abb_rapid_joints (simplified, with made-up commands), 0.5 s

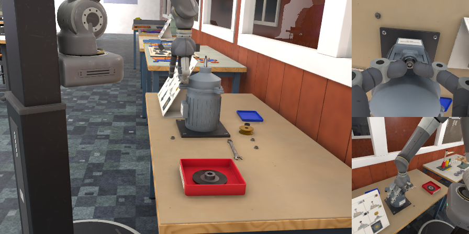R joints -8 21 -1 126 -9 38 -67, 482 50 208, 0 0 -100, 45 89 0, 8, tips 0 -17 158, 30 112 168, 0 14 160, -30 112 167. Torso joints 762. Base. Camera -317 -1035 488, 55 77 -31, 82 -57 4
MoveAbsJ [-8.1,21.4,-1.5,125.7,-9.1,38.0,-67.0], v10, fine, tool0;
g_MoveTo 8.1;
Set_thumb [0.0,-17.3,158.0];
Set_index [30.3,111.9,167.6];
Set_middle [0.0,14.1,160.5];
Set_ring [-30.3,111.5,167.4];
Set_torso [762.1];
Set_base [0.0,0.0,0.0];

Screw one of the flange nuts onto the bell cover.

MoveAbsJ [-6.6,21.4,0.1,125.7,-10.1,38.0,-70.9], v20, fine, tool0;
g_MoveTo 0.0;
Set_thumb [0.0,-11.7,155.6];
Set_index [30.3,111.0,167.9];
Set_middle [0.0,5.1,156.3];
Set_ring [-30.3,111.2,167.6];
